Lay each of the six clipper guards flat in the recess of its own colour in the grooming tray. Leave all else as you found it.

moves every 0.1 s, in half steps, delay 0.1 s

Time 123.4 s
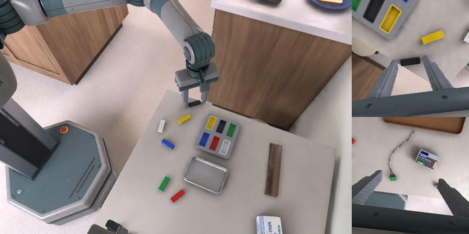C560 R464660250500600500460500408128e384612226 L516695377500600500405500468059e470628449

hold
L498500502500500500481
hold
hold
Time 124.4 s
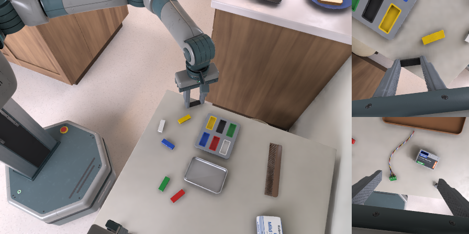C560 R464660250500600500460500408128e384612226 L516696377500600500405500468046e470629449

L531452464500464500500
L548456443500446500500e518474413
L561468430500432498500
L568482423502424498500
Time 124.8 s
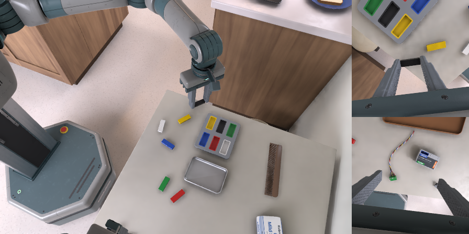C560 R464660250500600500460500408128e384612226 L521689373499600500412499452045e472625442

L570492421502422498500
L563506428500428498500
L555514438500438496500
L539522457500454496500
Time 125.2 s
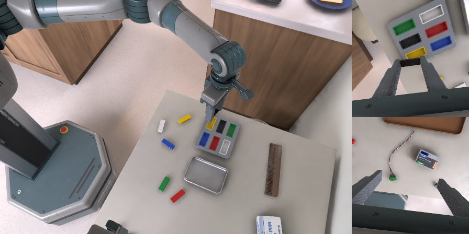C560 R464660250500600500460500408128e384612226 L533687360498600500441499419045e474624421

L524522472500470496500
L511518489
L504508496
hold
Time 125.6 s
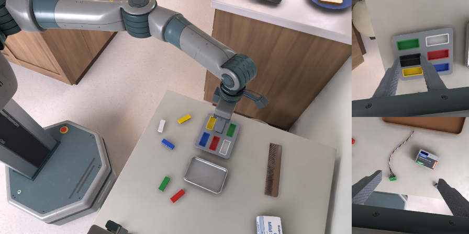C560 R464660250500600500460500408128e384612226 L538691353500600500459500409045e474626410

hold
hold
L496504500
L496510500
L496514500
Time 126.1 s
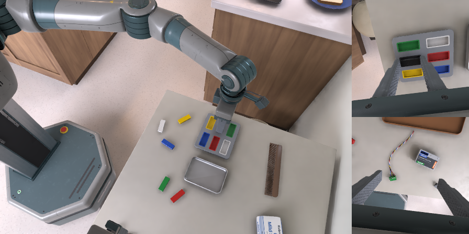C560 R464660250500600500460500408128e384612226 L539691353500600500460500408045e474626410

L498514502
L498512502
L498508502
L496504502
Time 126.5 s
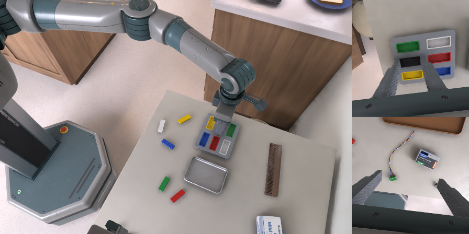C560 R464660250500600500460500408128e384613226 L539694353500600500460500408045e474627410

hold
hold
hold
hold
hold
